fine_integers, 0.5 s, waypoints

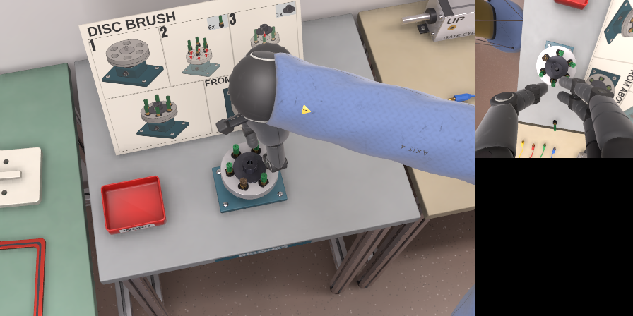R 621 -186 1067, 0 -1 -100, 98 17 0, 18, tips 0 -22 177, 15 18 178, -15 18 178. Base. Camera 161 -58 2098, 40 -7 -92, -18 -98 -1
62139,-18644,106664,20149,24018,-109,1798,0,-2239,17678,1517,1809,17779,-1517,1809,17779,0,0,0

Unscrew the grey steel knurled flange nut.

61738,-17576,105712,21621,22862,-37,1839,0,-2220,17672,1517,1817,17774,-1517,1817,17774,-2,-2,3
